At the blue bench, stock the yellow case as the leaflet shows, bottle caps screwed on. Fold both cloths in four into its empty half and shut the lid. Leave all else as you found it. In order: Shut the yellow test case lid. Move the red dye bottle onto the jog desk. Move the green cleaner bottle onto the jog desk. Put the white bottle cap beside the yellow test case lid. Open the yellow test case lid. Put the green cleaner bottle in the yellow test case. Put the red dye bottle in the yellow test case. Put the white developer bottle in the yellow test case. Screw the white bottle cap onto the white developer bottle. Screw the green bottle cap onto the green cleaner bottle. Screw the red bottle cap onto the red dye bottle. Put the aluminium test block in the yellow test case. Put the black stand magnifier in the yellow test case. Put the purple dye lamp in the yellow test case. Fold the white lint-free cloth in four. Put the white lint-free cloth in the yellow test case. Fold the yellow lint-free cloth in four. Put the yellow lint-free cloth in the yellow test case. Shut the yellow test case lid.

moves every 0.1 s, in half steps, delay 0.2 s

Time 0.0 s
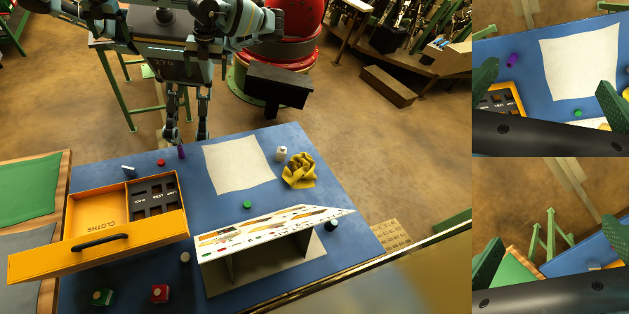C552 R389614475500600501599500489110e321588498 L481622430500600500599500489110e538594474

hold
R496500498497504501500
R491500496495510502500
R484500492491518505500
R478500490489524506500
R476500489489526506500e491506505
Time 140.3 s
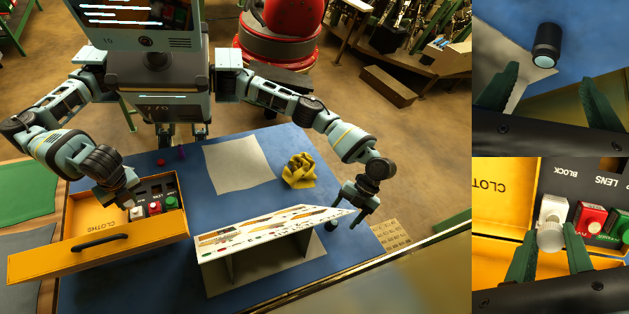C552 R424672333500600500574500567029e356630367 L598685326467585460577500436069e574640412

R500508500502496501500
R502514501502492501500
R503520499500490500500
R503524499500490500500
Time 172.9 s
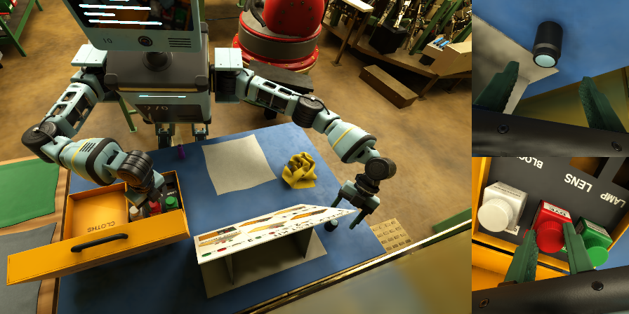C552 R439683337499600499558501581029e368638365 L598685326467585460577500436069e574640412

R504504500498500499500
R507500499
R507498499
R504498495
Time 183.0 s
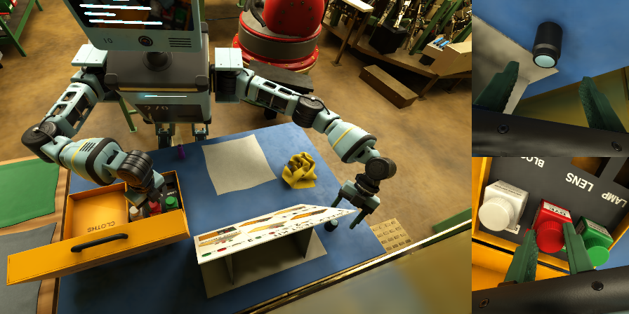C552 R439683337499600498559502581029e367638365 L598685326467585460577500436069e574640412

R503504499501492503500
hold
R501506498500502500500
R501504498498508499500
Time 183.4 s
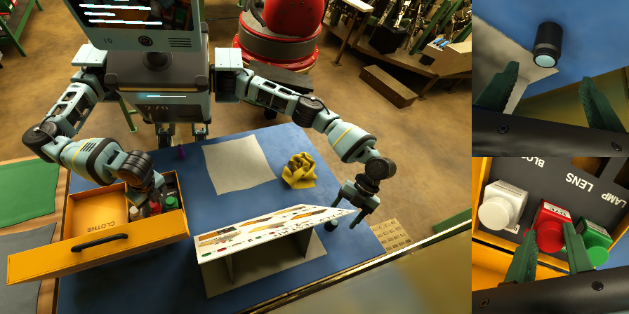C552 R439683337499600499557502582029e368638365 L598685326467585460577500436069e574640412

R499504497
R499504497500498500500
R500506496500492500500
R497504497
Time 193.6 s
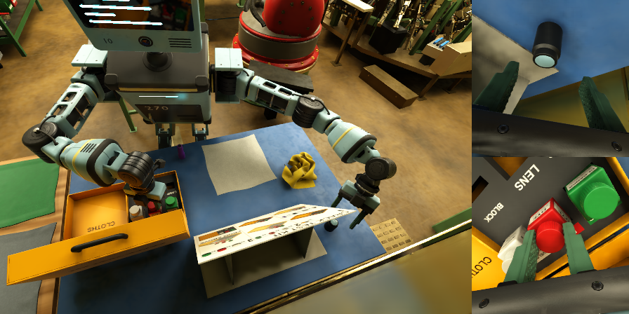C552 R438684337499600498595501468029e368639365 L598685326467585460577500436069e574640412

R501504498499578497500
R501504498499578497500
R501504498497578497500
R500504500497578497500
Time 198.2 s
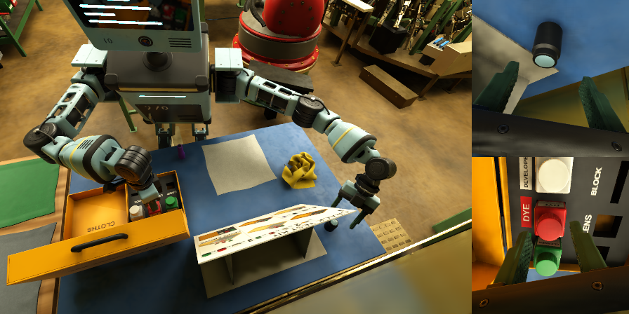C552 R438677337499600498443501582044e368636365 L598685326467585460577500436069e574640412

hold
R499500502500498500500
R494498508500486500500
R486496516500470500500
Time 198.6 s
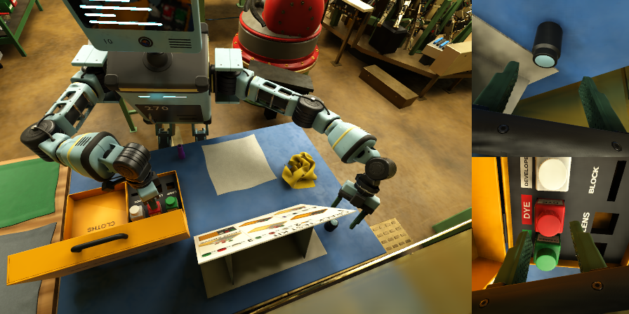C552 R438676337499600498442501582044e368636365 L598685326467585460577500436069e574640412

R478494523502456501500e472488505
R475494530502444501500e462476507
R473494534502440501500
R473494536502440501500
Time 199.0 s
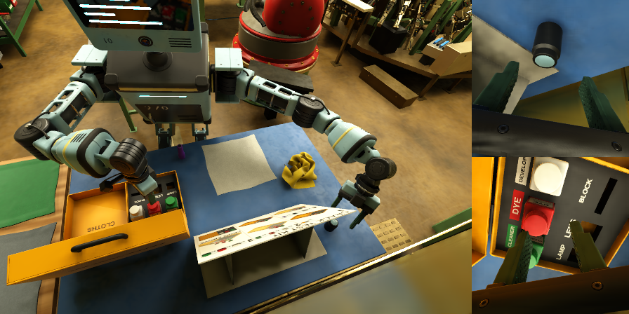C552 R434675342499600498419501559044e362633366 L598685326467585460577500436069e574640412

R472490533502440501500
R471494535502440501503
R470496537502440501500
R469496539502440501500
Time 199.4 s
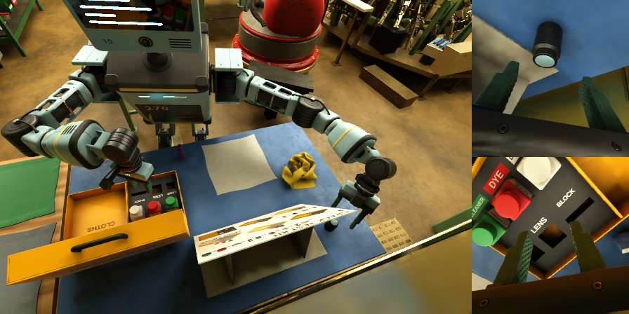C552 R428674350500600499401500517047e354633368 L598685326467585460577500436069e574640412

R468498540502440501500
R466500540502440501500
R465502543502440501500e457482518
R463504547502440501500e453478520
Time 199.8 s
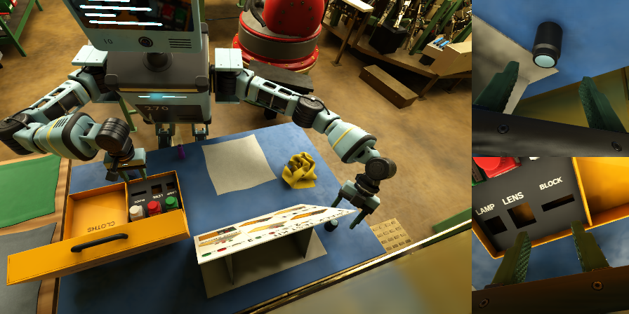C552 R420673360500600500406500465047e346635370 L598685326467585460577500436069e574640412

R463504547500440500500e460494519
R463506547500440500503e460506519
R461506546502440501500
R460508548502440501500
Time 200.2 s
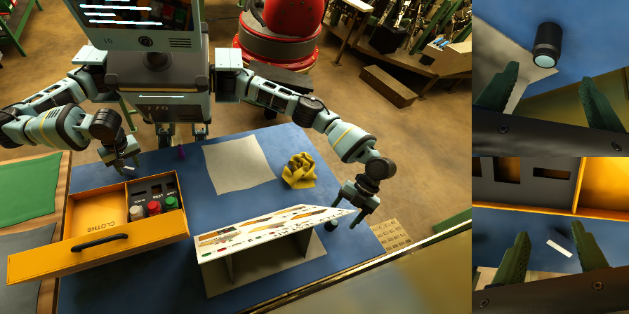C552 R412674370500600499432500427050e337632374 L598685326467585460577500436069e574640412

R465518543500440500500
R473530536500442500500
R484538521502456501500
R495540506502472501500
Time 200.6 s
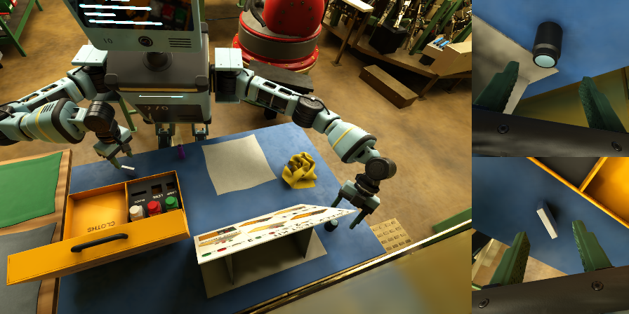C552 R405679379500600500469500405050e329637379 L598685326467585460577500436069e574640412

R500526500500488500500
R500508500
R500500500500500500500
hold
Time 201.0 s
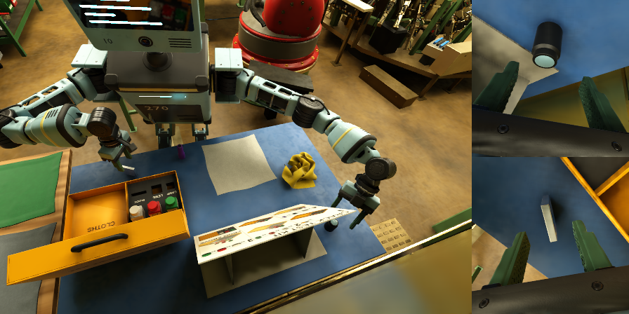C552 R404684379500600500478500403050e328640380 L598685326467585460577500436069e574640412

hold
R500512500500500500494
R500524500500500500483
R499536502
R500540500500500500495
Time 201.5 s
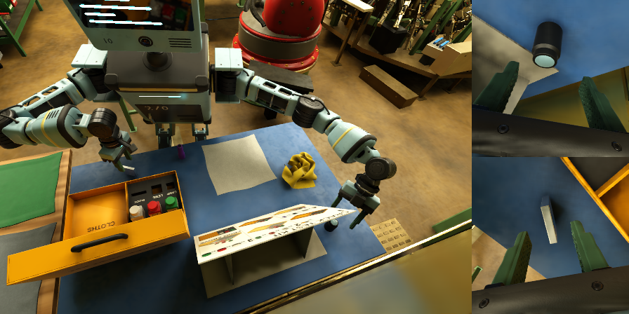C552 R404687379500600500478500402033e328642380 L598685326467585460577500436069e574640412

R500534500
R500524500
R499514502
hold
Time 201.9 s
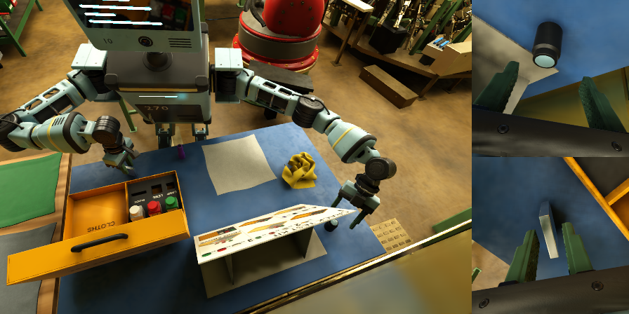C552 R404694379500600500478500402028e327646380 L598685326467585460577500436069e574640412

R500500500
hold
R500500500500500500493
R500500500
R500500500500500500493
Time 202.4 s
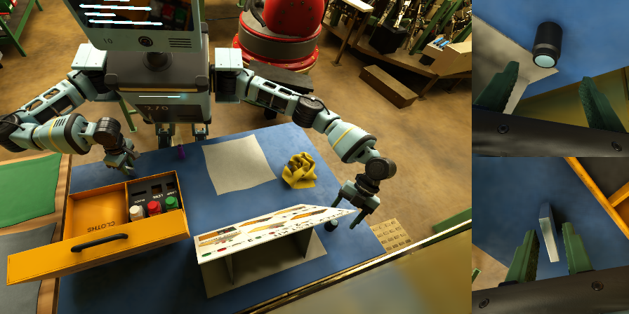C552 R404694379500600500478500402021e327646381 L598685326467585460577500436069e574640412

hold
R500500500500500500494
hold
R500500500500500500497
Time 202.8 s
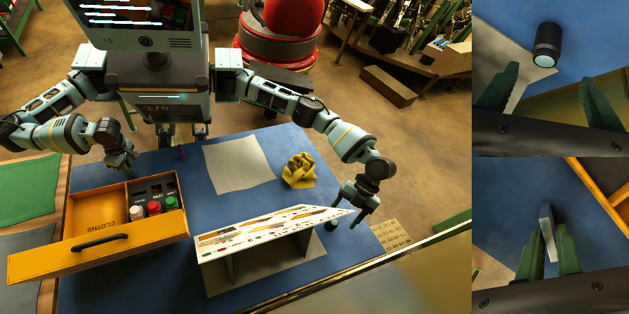C552 R404694379500600500478500402010e327646381 L598685326467585460577500436069e574640412

hold
R500500500500500500497
R500500500500500500497
R500500500500500500497
R500500500500500500497
R500500500500500500497
R500496500500500500497e498490499
R500482500500500500497
R500464500500500500497
R500446500500500500497
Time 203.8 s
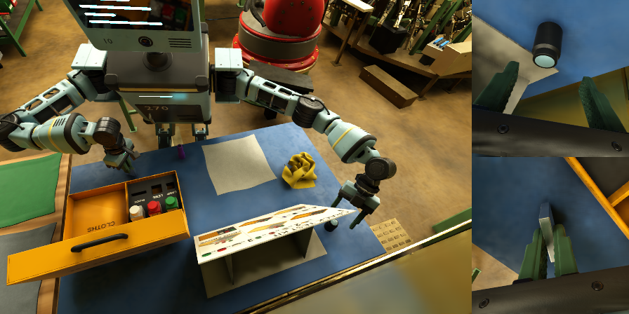C552 R404693379500600500478500403009e327645380 L598685326467585460577500436069e574640412

R502434496500500500497
R511436485500492500497
R517446473499484502497
R526470459499476502497
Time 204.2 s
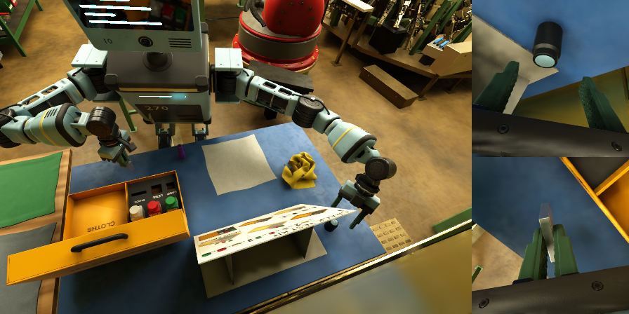C552 R406678377500600500482500402009e329638379 L598685326467585460577500436069e574640412

R532490449500468500497
R534500445500466500497
R531500446500466500497
R531500446500468500497e532496484
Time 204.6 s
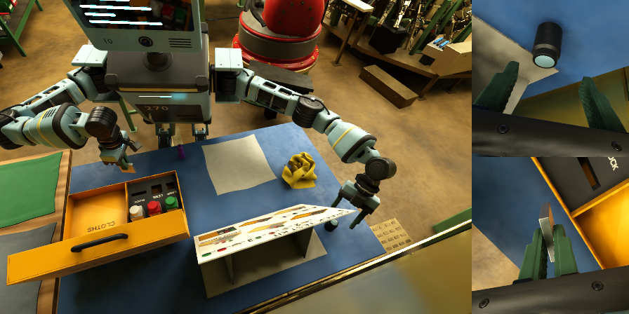C552 R412676368500600500502500400009e336637374 L598685326467585460577500436069e574640412

R533504447498468499497
R527520455497472501497
R520538467499480502497
R511542481500490500497
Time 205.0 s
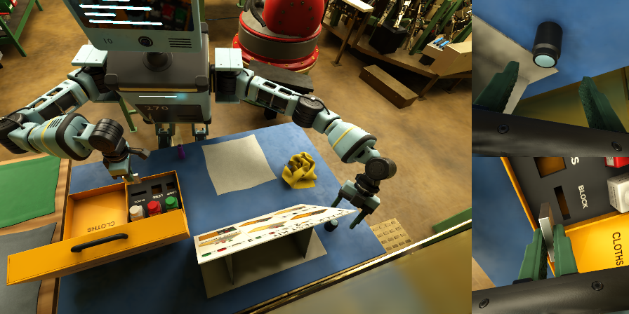C552 R418678357499600500526500403009e344637371 L599685326467585460577500436069e574640412

R503536495
R500520500
hold
hold
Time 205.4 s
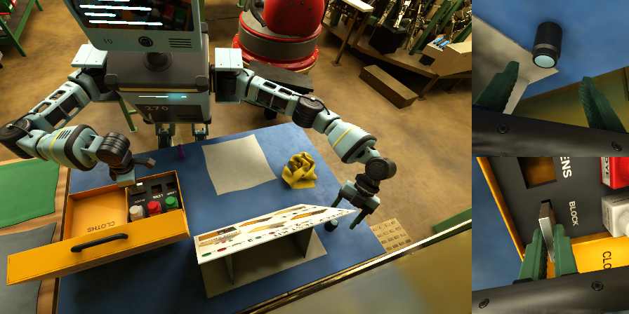C552 R420685354499600500530500405009e345641370 L598685326467585460577500436069e574640412

hold
R497504501500498500500
R496508500
R497508501501500498497
R500504500501500498497
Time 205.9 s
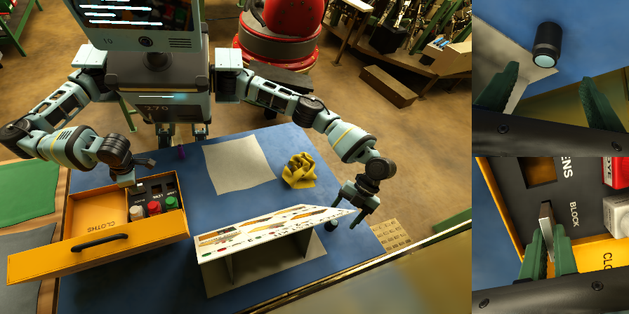C552 R419686354499600500531500405009e345642371 L598685326467585460577500436069e574640412

R500504500500500500497
R500508500500500500497
R500510500500500500497
R498510499
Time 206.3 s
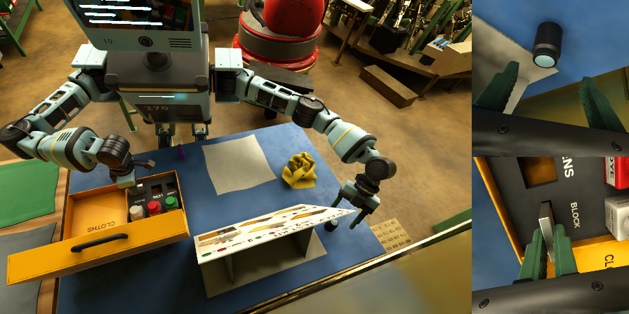C552 R419687354500600500531500405009e344642371 L598685326467585460577500436069e574640412

R500508500500500500497
R500508500500500500497
R500508500500500500497
R500510500500500500497
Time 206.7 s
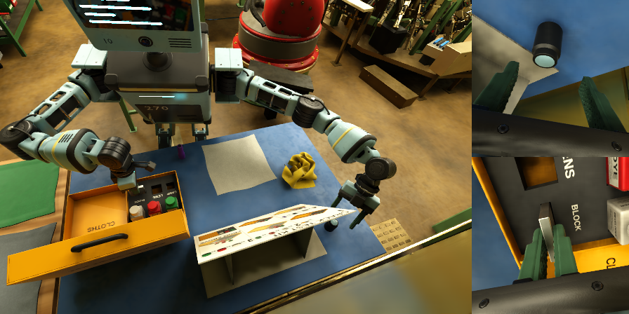C552 R419690354500600500531500405009e344644371 L598685326467585460577500436069e574640412

R500510500500500500497
R500508500500500500497
R500508500500500500497
R500508500500500500497
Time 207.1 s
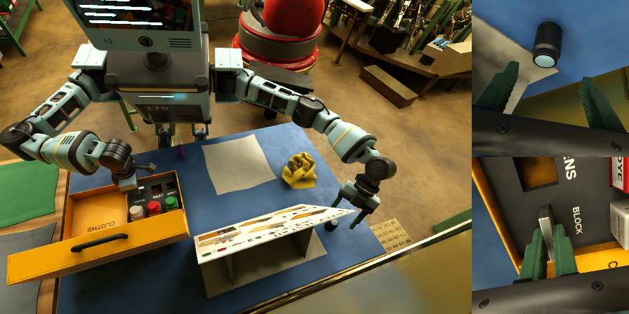C552 R419692354500600500531500405009e344645371 L598685326467585460577500436069e574640412

R500508500500500500497
R500510500500500500497
R500500500
hold
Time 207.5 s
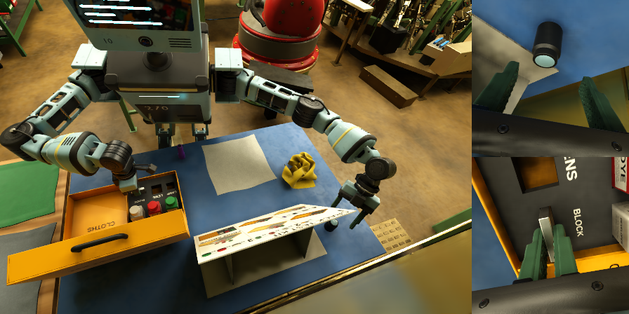C552 R419693354500600500531500405009e344645371 L598685326467585460577500436069e574640412

R500500500500500500497
R500500500500500500497
R500500500500500500497
R500500500500500500497
R500500500500500500517
hold
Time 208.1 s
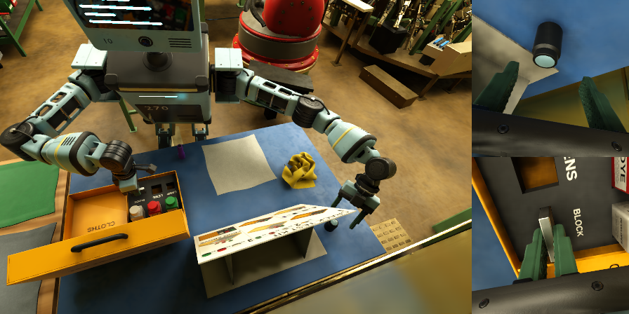C552 R419693354500600500531500405009e344645371 L598685326467585460577500436069e574640412

hold
hold
R500500500500500500504
R500492500
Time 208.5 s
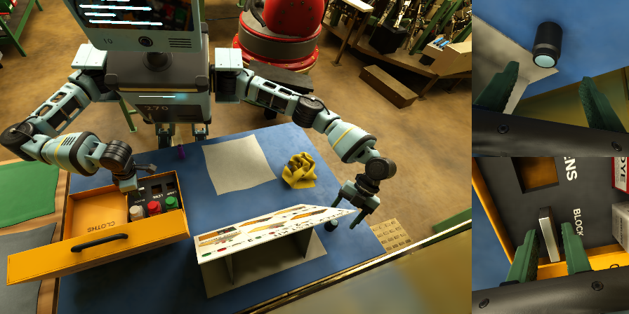C552 R419693354500600500531500405026e344645371 L598685326467585460577500436069e574640412

R500480500
R500468500
R500460500
R500470500
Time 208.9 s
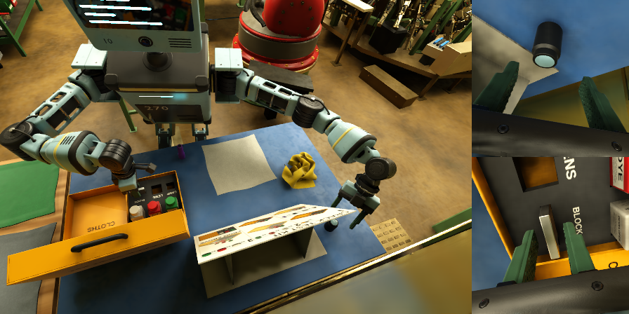C552 R419689354500600500531500405030e344643371 L598685326467585460577500436069e574640412

hold
R500498500
hold
R500500500500500500507
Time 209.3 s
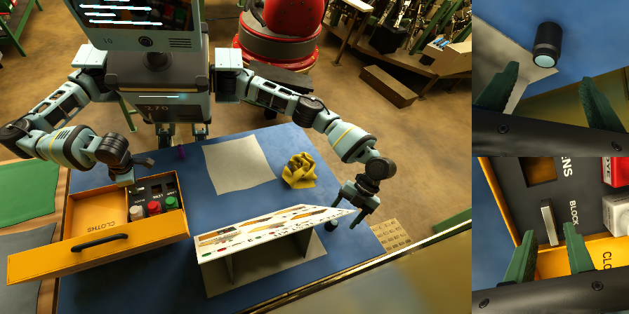C552 R419685354500600500531500405030e344641371 L598685326467585460577500436069e574640412

R497490503 L499502502
R491474505500502500515 L498506504500500500497
R486458507499504502500 L499510506
R482448510499506502506e484464506 L497512505499498502500
R475446515500506500500e480458510 L497514505499498502497
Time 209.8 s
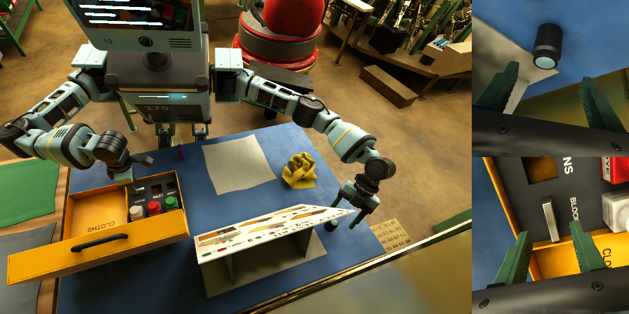C552 R418681355500600500530500405045e343639371 L598686326467585460577500436066e574640413

R466454522500506500500e468468516 L498516508500500500495
R457466526500508500500e456468524 L497516505500500500500
R451480530500508500504e448466531 L495518502
R448486531500506500500e447476535 L496514498
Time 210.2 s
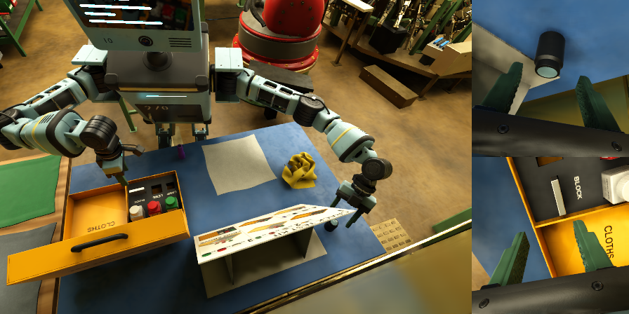C552 R410669360500600499524500403051e336631375 L598690328467585459578500437061e576642416

R447490533502506501500 L495514497498498499496
R447490533502508501500 L494516495
R447490533500508500504 L496516494500500500500
R447488533500508500500 L495512491
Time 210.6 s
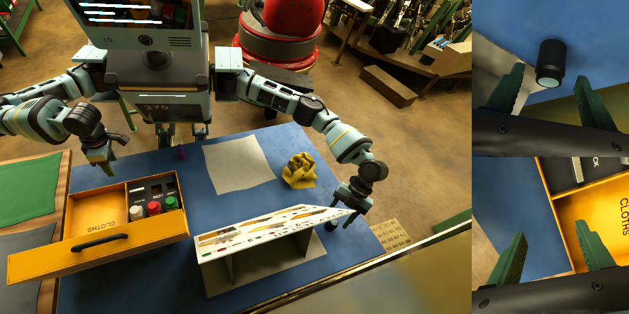C552 R400667366500600500520500402055e325628383 L597693328467585458578500438057e576643417

R447488533502508501500 L494514493500500500497
R456490528502506501500 L494512495
R467494520500504500500 L495508496
R480496510 L499504497
